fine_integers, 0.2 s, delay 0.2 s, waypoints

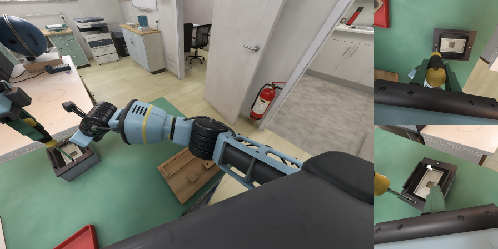R 559 275 118, 32 71 -63, 91 -41 -1, 0. L 504 301 239, -1 0 -100, 93 36 -1, 33. Base. Head -18 47. Camera 167 -24 500, 65 -21 -73, -31 -95 0
55944,27519,11820,-20803,-13397,-9897,0,50385,30114,23867,-17791,-25829,56,3303,0,0,0,-3119,8158

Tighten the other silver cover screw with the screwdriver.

55942,27519,11899,-20804,-13396,-9899,45,50385,30114,23267,-18154,-25573,41,23,26,47,3,-3093,8167
